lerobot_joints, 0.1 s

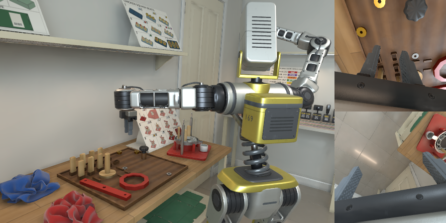R joints -21 143 52 83 -42 108 -144, 378 -244 518, 0 0 -100, 0 100 0, 110. L joints 78 71 -80 83 -93 88 -60, 450 455 160, 0 -1 -100, -95 -31 0, 36. Torso joints 465. Base. Camera -788 583 522, 95 -26 -20, -26 -97 4
{"right_j1.pos": -21.4, "right_j2.pos": 142.6, "right_j3.pos": 52.3, "right_j4.pos": 83.4, "right_j5.pos": -41.8, "right_j6.pos": 107.9, "right_j7.pos": -144.3, "right_grip.pos": 100, "left_j1.pos": 77.9, "left_j2.pos": 70.9, "left_j3.pos": -79.7, "left_j4.pos": 83.2, "left_j5.pos": -93.3, "left_j6.pos": 88.3, "left_j7.pos": -60.1, "left_grip.pos": 33, "t1.pos": 465.3, "forward.pos": 0.0, "left.pos": 0.0, "turn_left.pos": 0.0}

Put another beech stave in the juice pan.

{"right_j1.pos": -21.4, "right_j2.pos": 142.6, "right_j3.pos": 52.3, "right_j4.pos": 83.4, "right_j5.pos": -41.8, "right_j6.pos": 107.9, "right_j7.pos": -144.3, "right_grip.pos": 100, "left_j1.pos": 75.8, "left_j2.pos": 75.0, "left_j3.pos": -79.3, "left_j4.pos": 77.6, "left_j5.pos": -92.8, "left_j6.pos": 86.7, "left_j7.pos": -60.9, "left_grip.pos": 33, "t1.pos": 465.3, "forward.pos": -0.1, "left.pos": 0.0, "turn_left.pos": 0.0}
